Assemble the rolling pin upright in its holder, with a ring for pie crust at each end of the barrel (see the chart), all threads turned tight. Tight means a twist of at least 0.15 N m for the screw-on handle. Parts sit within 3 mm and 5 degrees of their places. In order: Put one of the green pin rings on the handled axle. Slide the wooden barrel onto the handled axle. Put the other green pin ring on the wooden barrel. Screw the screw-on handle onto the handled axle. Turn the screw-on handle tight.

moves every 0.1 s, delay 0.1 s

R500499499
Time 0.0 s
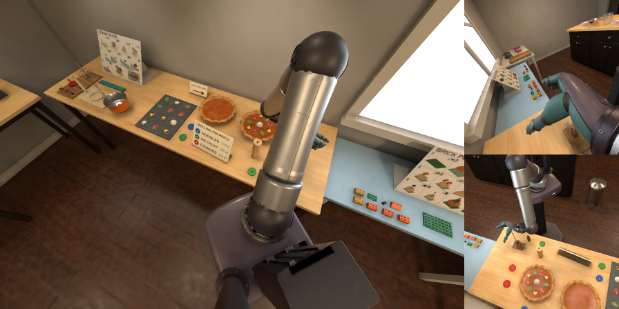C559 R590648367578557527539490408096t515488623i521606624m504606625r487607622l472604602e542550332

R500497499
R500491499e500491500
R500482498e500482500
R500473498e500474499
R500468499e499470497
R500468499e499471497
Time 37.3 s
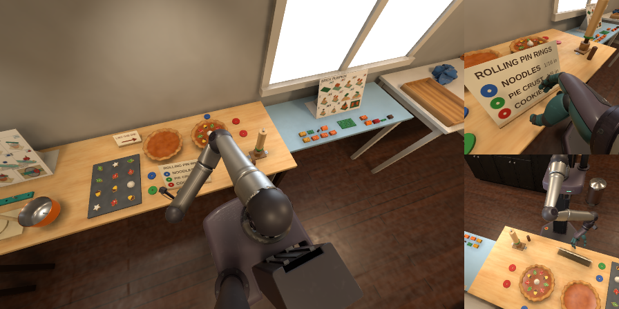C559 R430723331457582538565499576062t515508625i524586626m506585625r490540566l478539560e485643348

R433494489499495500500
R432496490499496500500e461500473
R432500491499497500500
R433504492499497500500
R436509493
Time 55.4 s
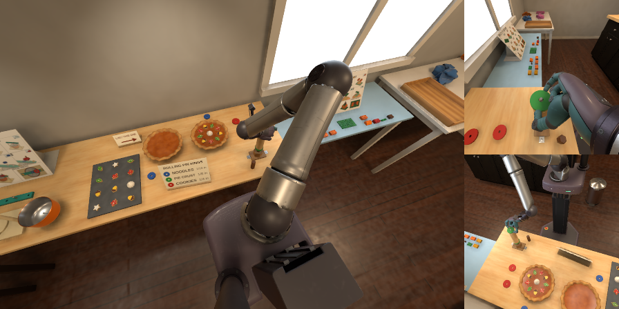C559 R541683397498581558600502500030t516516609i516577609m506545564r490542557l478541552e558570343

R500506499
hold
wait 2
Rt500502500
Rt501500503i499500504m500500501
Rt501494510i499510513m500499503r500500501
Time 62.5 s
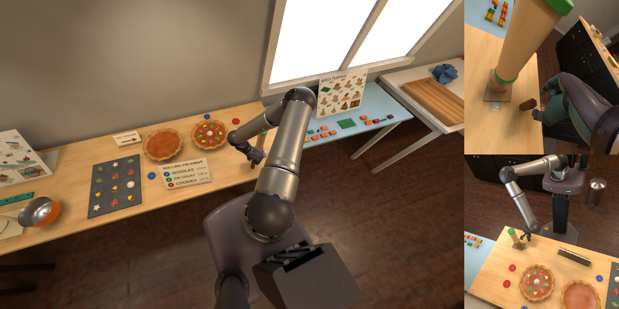C559 R532722373500600500599500486021t515522624i515572625m506543573r490540565l479539559e553600357

R501520500t500497501i500502501m500500501r500500501l500500501
R500518499t500503500i500496500
R500516499t499503501i499496501
R500514499t500505499i500494499r500500499l500500499
R500510499t500503500i500496500r500500501l501500500
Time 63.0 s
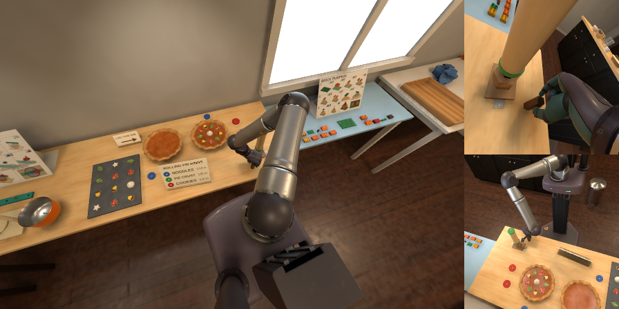C559 R532729373500600500599500487015t515526624i515568626m506543574r490540566l479539560e551605358

Rt500504500i500494500r500500501
Ri500496500r500500501l500500501
Rt500499500i500498499
Rt501506498i501493497m500500499r500500499l500500499
Rt501513496i502487496m500500497r500500497l501500497
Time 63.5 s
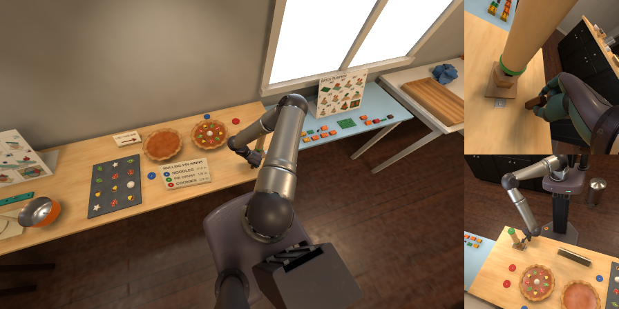C559 R532731373500600500599500487012t515527625i515564625m506543574r490540567l479539560e551607358

Rt501518495i502484495
Rm500500497r500500497l501500497
Rt502517495m500500497r500500497l501500497
Rm500500497r500500497
R500496499m500500497r500500497l500500498
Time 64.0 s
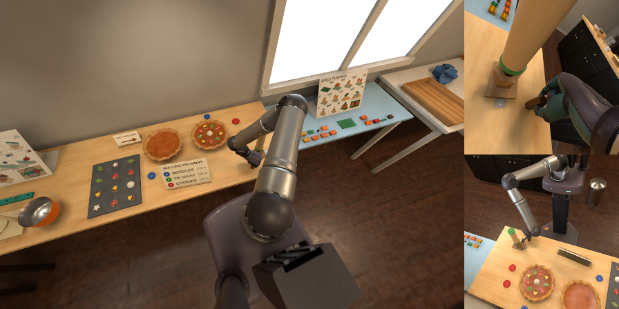C559 R532731373500600500599500487009t515529624i515563625m506544569r490540561l480539555e551607358

R500490499m500500497r500500497l500500498
R501479499500499500500
R501468499500498500500m500500497r500501497l500501498
R502456498500494501500e510464490
R503448498500488500500e511454486
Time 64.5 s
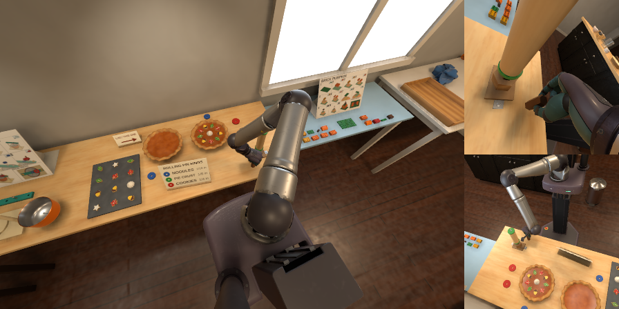C559 R532722373500600500599500489009t515529624i515563625m507544565r490541557l479540552e552599357

R505445497500482500500m500501498r499501499l500501499e511450482
R506448497500479500500
R506453497500477500500
R506457498500477500500r500502499l500501499
R507460498500476500500
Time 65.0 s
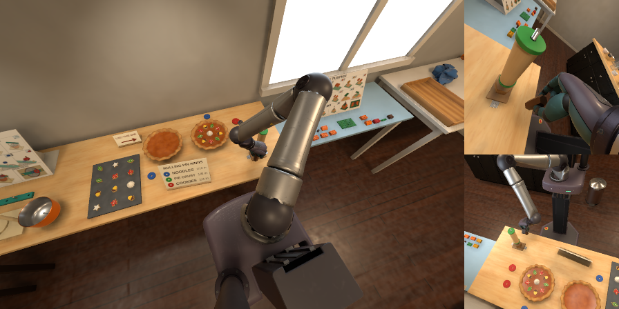C559 R534701373500600500598500518010t515529624i515563625m507545563r490542556l478541551e557579348

R507462499500477500500
R507463500500477500500e510461469
R507463501500477500500e510463467
R507464502500476500500
R508464503500476500500
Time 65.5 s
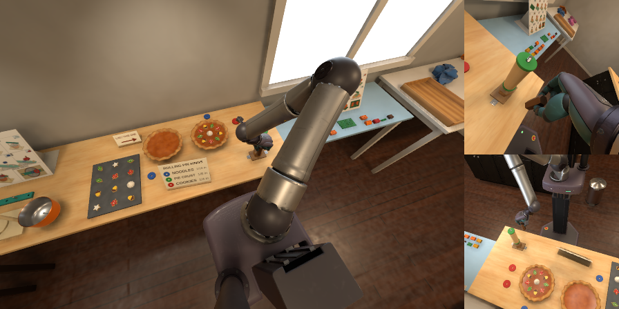C559 R537686373500600500587500550010t515529624i515563625m507545563r490543556l478542551e560562336

R508464505500476500500
R508463506501477500500
R509463509501477500500
R510463511500477500500
R510463517500476500500e499474457
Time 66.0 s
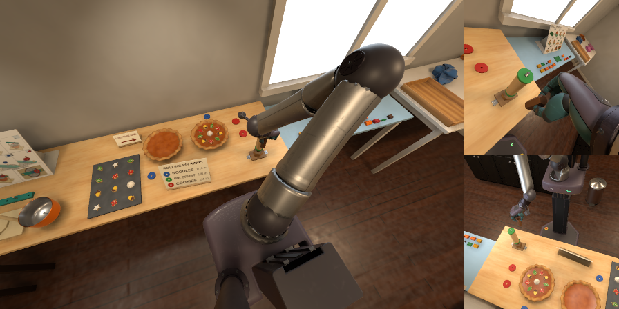C559 R540671377500600500565500576010t515529624i515563625m507545563r490543556l478542550e561547318

R511464524500476500500
R513470532500479500500
R513478539501482500500
R512488539501488500500
R509496532501493500500
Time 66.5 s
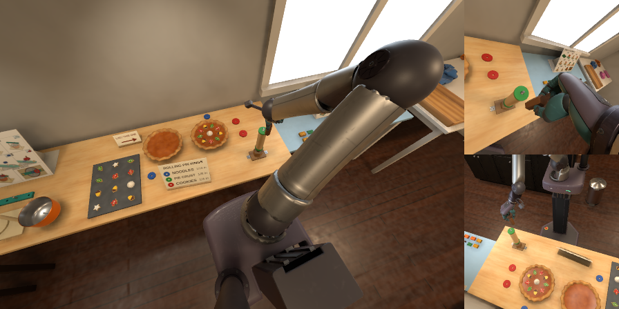C559 R545660390500600500541500591010t515529624i515563625m507545563r490543556l478542550e562543310

R505500521
R502501511
R501500503500499500500
hold
hold
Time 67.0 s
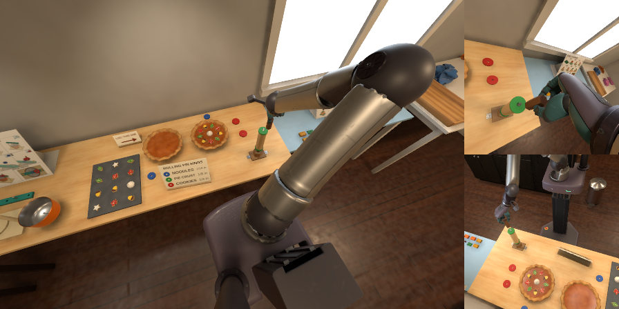C559 R546660396500600500538500592010t515529624i515563625m507545563r490543556l478542550e563545312

hold
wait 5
R493500501
R487500502
R483502503
R485504503
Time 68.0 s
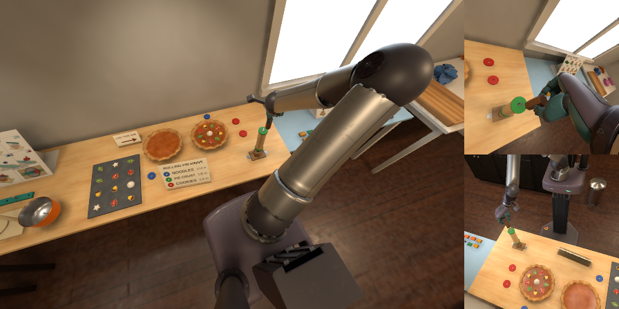C559 R544660396500600500538500592010t515529624i515563625m507545563r490543556l478542550e562546314

R490506502
R496508500
R498509499
R500509499
R500509499e507508506
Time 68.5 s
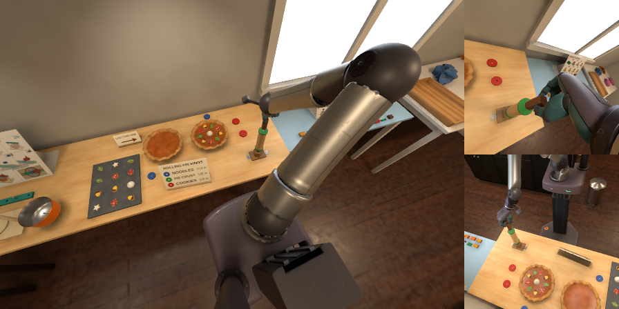C559 R541663397500600500538500592010t515529624i515563625m507545563r490543556l478542550e562548317

R500509499
hold
hold
R500501498
hold
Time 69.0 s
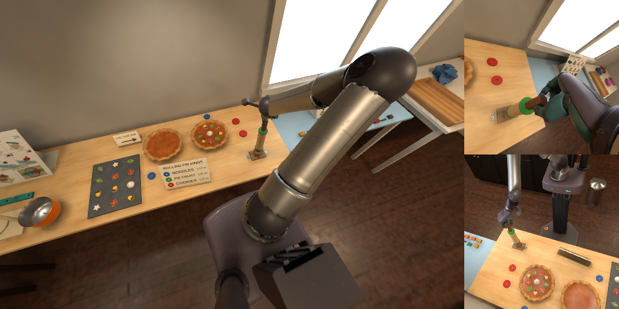C559 R541666397500600500538500592010t515529624i515563625m507545563r490543556l478542550e564550319

hold
R500501498500513500500
R500501498500528500500
R500501499500546500500
R500501499500558500500e478514534
R500501498500565500500
